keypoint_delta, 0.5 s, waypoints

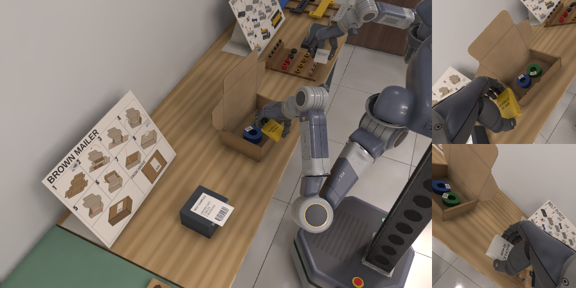R 402 863 1255, 0 100 1, -94 -1 33, 45, tips 15 15 125, 21 75 125, 4 75 125, -13 75 121, -27 72 109. L 176 861 852, -1 100 0, 66 1 -75, 65, tips 16 -9 124, 21 -89 126, 4 -89 126, -12 -84 121, -28 -86 109. Base. Camera 1063, -1 74 67, 100 2 0

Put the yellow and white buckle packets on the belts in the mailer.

R500500500486499504514500495t500511499i500494500m500497499r501499500l500500500 L500500500490499511510500489t500488499i500506500m500505500r500500500l500500500 B482594486
